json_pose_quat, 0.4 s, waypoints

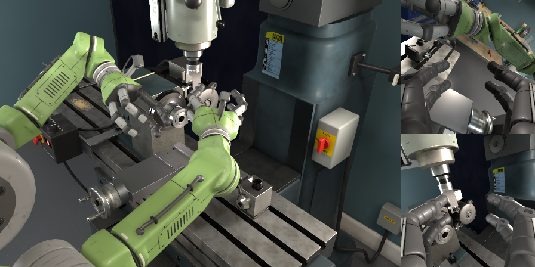R 620 33 264, 69 72 4, 72 -67 -19, 60, tips 18 -38 147, 18 38 147, -18 38 147, -18 -38 147. L 459 63 242, 4 -91 -41, -84 -25 47, 57, tips 18 37 147, 18 -37 147, -18 -37 147, -18 37 147. Camera 80 -535 685, 55 63 -55, 75 -66 -1
{"right": {"position": [0.620, 0.033, 0.264], "rotation": [0.346, -0.661, -0.210, -0.632], "gripper": 0.060, "thumb": [0.018, -0.038, 0.147], "index": [0.018, 0.038, 0.147], "middle": [-0.018, 0.038, 0.147], "ring": [-0.018, -0.038, 0.147]}, "left": {"position": [0.459, 0.063, 0.242], "rotation": [0.468, 0.740, -0.394, 0.278], "gripper": 0.057, "thumb": [0.018, 0.037, 0.147], "index": [0.018, -0.037, 0.147], "middle": [-0.018, -0.037, 0.147], "ring": [-0.018, 0.037, 0.147]}}

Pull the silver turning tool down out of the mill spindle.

{"right": {"position": [0.602, 0.054, 0.264], "rotation": [0.328, -0.645, -0.351, -0.595], "gripper": 0.061, "thumb": [0.018, -0.039, 0.147]}, "left": {"position": [0.456, 0.053, 0.255], "rotation": [0.604, 0.756, -0.192, 0.164], "gripper": 0.058}}
